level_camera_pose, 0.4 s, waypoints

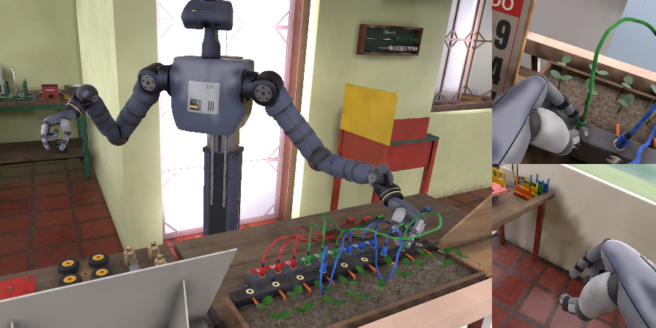R -628 396 1269, 5 92 -39, -84 -17 -52, 15, tips 15 25 124, 15 68 126, 6 43 74, -10 40 66, -21 39 59. L 453 523 933, -33 66 -67, -88 4 48, 5, tips 17 -30 124, 17 -54 126, 7 -45 63, -10 -43 56, -22 -42 51. Base. Camera 611, 1 32 95, 100 -4 0
R343599567505592461416483448015t500500500i500500500m500500500r500500500l500500500 L613631483467566433412504548005t500500500i500500500m500500500r500500500l500500500 B500500500

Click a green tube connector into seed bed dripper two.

R343599567505592461417482448015r500500499 L613631483466567433412504548019t500510500i498481499m500501505r500501504
